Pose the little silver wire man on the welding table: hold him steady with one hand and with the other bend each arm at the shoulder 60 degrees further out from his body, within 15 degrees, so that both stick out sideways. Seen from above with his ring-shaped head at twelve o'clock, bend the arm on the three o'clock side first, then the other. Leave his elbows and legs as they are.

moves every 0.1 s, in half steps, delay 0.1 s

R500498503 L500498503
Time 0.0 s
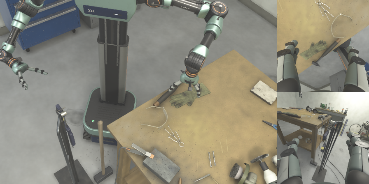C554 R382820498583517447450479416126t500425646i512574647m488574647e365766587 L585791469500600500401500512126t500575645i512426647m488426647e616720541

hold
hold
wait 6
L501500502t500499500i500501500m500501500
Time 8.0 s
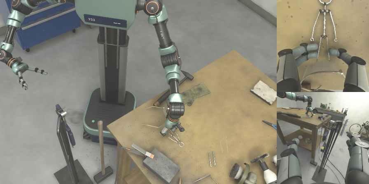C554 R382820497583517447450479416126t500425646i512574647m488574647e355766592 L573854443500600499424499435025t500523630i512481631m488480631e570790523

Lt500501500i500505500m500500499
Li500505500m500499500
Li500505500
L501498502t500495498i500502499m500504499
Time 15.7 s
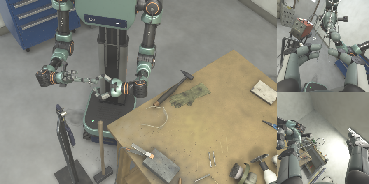C554 R460757456589461476455422458126t500425646i512574647m488574647e417801546 L469783463402517512503451587018t500521630i512489630m488484630e535800530

R501490517 Lt500495498
R501486517 Li500500501
R501484517
R499482516
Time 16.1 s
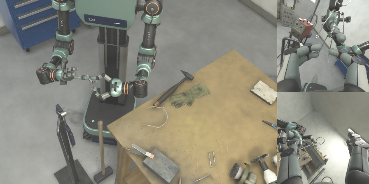C554 R460756459589462476455421458126t500425645i512574647m488574647e417801549 L469782463402517512503452587019t500522631i512490629m488483631e535800530

R498482514
R499480511
R497478510
R498478507
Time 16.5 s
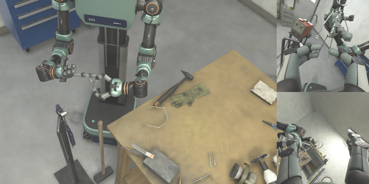C554 R460753461589462476455421458126t500423645i512574647m488574647e417802550 L469782463402517512503452588019t500523631i512490630m488483631e535800530

R496478505
R497478502t500503502
R498476501t500505502
R497476500
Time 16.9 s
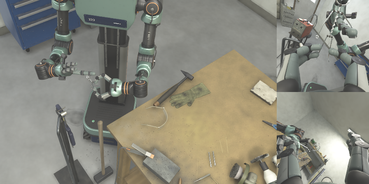C554 R459750461589462476455421458126t500420644i512574647m488574647e416801549 L469782463402517512503451587019t500522631i512490630m488483631e535800530

R496478498t500508503
R496480495t500508503
R498482497t500509504
R501492502t500509504 Li500501499m500503498
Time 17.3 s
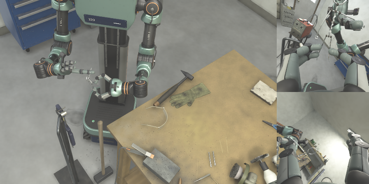C554 R459746460589462476455421458126t500422644i512574647m488574647e415801547 L469782462402517512503451587019t500522631i512489630m488483631e535800530

R502504506t500509504
R497512510t500509504
R490514510t500508503
R478510507
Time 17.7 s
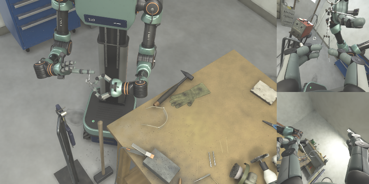C554 R458747461589461476455422457126t500428647i512574647m488574647e415801547 L469783462402517512502451587017t500521630i512490629m488484631e535800530

R470510503t500502501 Lm500503499
R472520486t500501500
R481532469t500498499
R491540456t500495498
